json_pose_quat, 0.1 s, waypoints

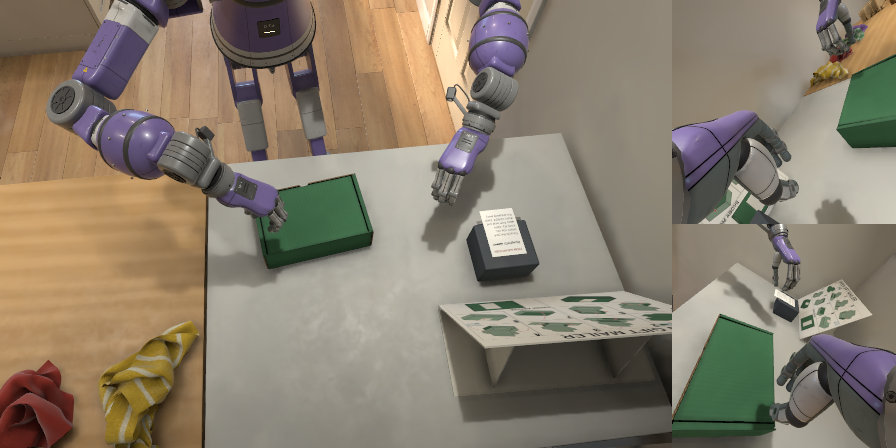R 511 -106 177, 0 0 -100, 41 91 0, 25, tips 15 27 125, 21 67 125, 4 67 126, -13 67 121. L 542 271 166, 30 -16 -94, -63 70 -33, 26, tips 15 -26 124, 21 -67 125, 4 -68 125, -12 -68 122. Base. Camera 991 -73 1030, -44 11 -89, 25 97 -1
{"right": {"position": [0.511, -0.106, 0.177], "rotation": [0.002, 0.209, 0.978, 0.001], "gripper": 0.025, "thumb": [0.015, 0.027, 0.125], "index": [0.021, 0.067, 0.125], "middle": [0.004, 0.067, 0.126], "ring": [-0.013, 0.067, 0.121]}, "left": {"position": [0.542, 0.271, 0.166], "rotation": [0.113, -0.360, 0.916, -0.134], "gripper": 0.026, "thumb": [0.015, -0.026, 0.124], "index": [0.021, -0.067, 0.125], "middle": [0.004, -0.068, 0.125], "ring": [-0.012, -0.068, 0.122]}, "base": [0.000, 0.000, 0.000]}

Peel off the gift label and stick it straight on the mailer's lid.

{"right": {"position": [0.510, -0.106, 0.176], "rotation": [-0.002, 0.212, 0.977, 0.001], "thumb": [0.015, 0.027, 0.124], "index": [0.020, 0.067, 0.125]}, "left": {"position": [0.538, 0.313, 0.165], "rotation": [0.154, -0.446, 0.863, -0.178]}, "base": [0.000, 0.000, -0.001]}
